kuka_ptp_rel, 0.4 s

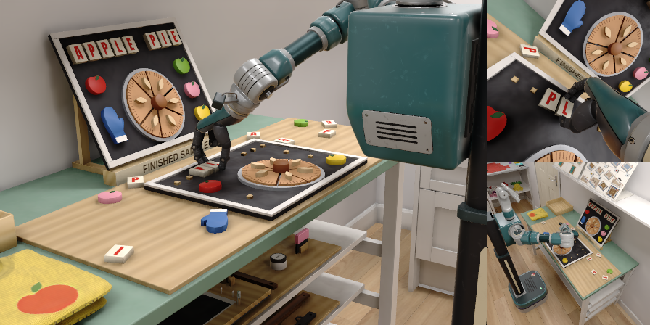R joints 100 45 -121 113 -136 57 -91, 557 -124 36, 3 0 -100, 100 -1 3, 36, tips 15 21 124, 23 73 125, 6 73 126, -10 40 63, -21 40 56. Torso joints 629. Base. Camera -315 965 480, 56 -77 -30, -81 -58 -2

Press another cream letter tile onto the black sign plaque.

PTP_REL {A1 0.13, A2 -0.07, A3 0.11, A4 0.14, A5 0.12, A6 0.21, A7 0.03}
GRIP(21.8)
SET_ring({ring_x 0.1, ring_y -0.1, ring_z -2.6})
SET_little({little_x 0.0, little_y 1.4, little_z -2.2})
